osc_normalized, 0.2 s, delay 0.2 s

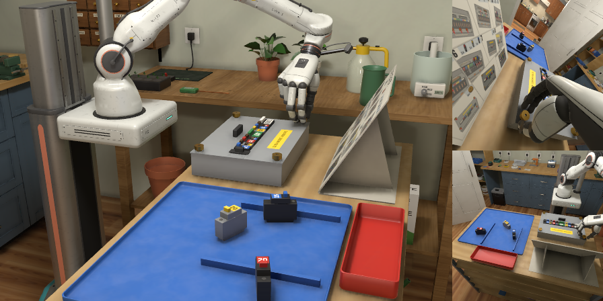R 637 158 99, 1 -1 -100, -25 -97 0, 28, tips 21 40 176, 34 90 177, 9 90 177, -14 58 82, -31 58 73. Base. Camera 953 -1416 599, -32 88 -36, 94 34 -2

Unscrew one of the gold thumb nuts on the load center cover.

[0.004, 0.005, 0.001, 0.004, -0.002, -0.527, 0.59, 0.000, 0.012, 0.000, 0.000, -0.011, 0.000, 0.001, -0.008, 0.000, 0.001, -0.001, 0.017, 0.000, -0.006, 0.019, 0.000, 0.000, 0.000]
